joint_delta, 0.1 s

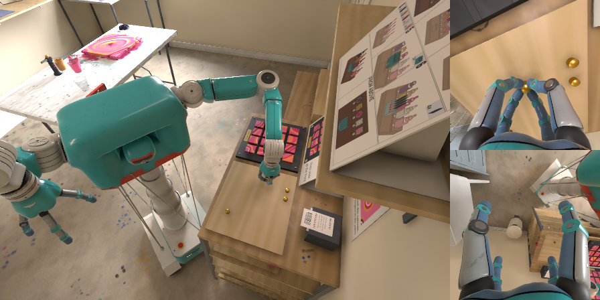R joints 99 69 -49 110 123 -115 -16, 343 -242 1268, -1 1 -100, 0 100 1, 126, tips 0 -73 123, 72 0 123, 0 72 123, -72 0 123. L joints 55 82 -69 109 -94 73 99, 402 414 910, -1 1 -100, 50 87 0, 12, tips 0 13 123, 12 0 122, 0 -12 123, -14 0 123. Torso joints 488. Base. Camera 775 -26 1781, -55 33 -76, 56 83 -4

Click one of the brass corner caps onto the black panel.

L447587508487537451458488t500485491i479500486m500523485r523500485 B500500500
